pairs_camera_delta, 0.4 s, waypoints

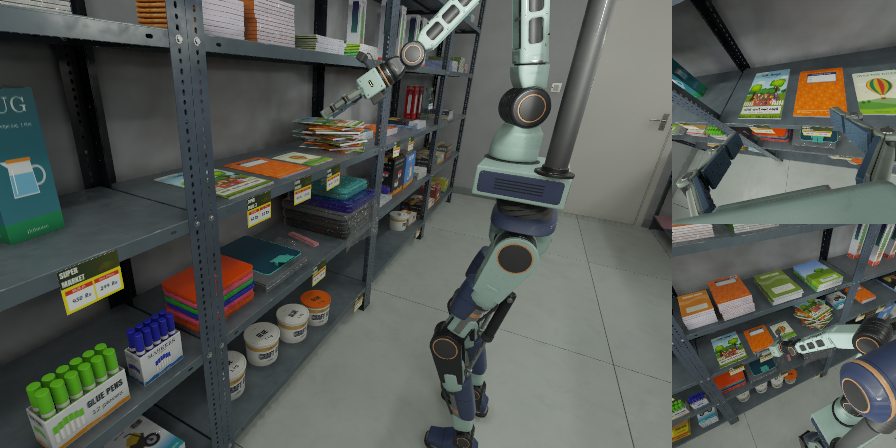R -25 -316 1077, -82 49 29, 15 -31 94, 138. Base. Camera 1263, 5 -92 -38

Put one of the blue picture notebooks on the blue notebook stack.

position x=+17 y=-22 z=+51 rotation rx=+8.8 ry=+1.2 rz=+6.0 | base forward=+0 left=+0 turn_left=+0.0
